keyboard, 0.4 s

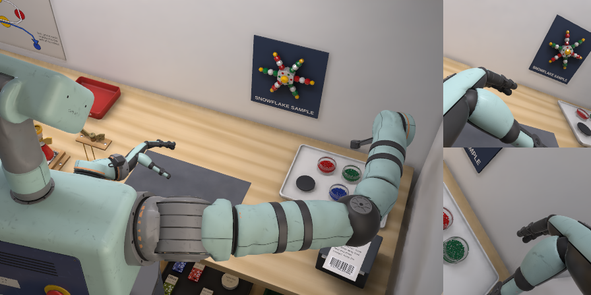R 381 999 899, 12 99 2, 14 -4 99, 81, tips 13 -10 103, 18 89 104, 3 90 105. L -137 1012 876, 94 34 -5, -5 0 -100, 81, tips 13 10 103, 18 -89 104, 3 -90 105. Base. Camera 1154, -1 74 67, 100 1 0

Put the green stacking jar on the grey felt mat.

R> a33 f56 w22 k2 q9 j6
